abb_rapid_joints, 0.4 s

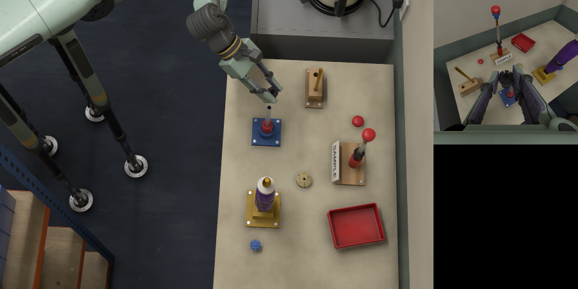R joints 12 97 61 115 112 86 -55, 432 -541 241, 26 -72 -65, -94 -34 0, 26. Torso joints 567. Base. Camera -28 -1035 1753, 17 29 -94, 81 -58 -3
MoveAbsJ [11.8,97.5,60.6,114.9,112.3,86.1,-55.3], vmax, fine, tool0;
g_MoveTo 25.9;
Set_torso [567.4];
Set_base [0.0,0.0,0.0];

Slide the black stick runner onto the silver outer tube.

MoveAbsJ [14.0,96.8,61.6,115.0,114.1,85.7,-56.3], vmax, fine, tool0;
g_MoveTo 1.0;
Set_base [0.1,0.1,0.0];
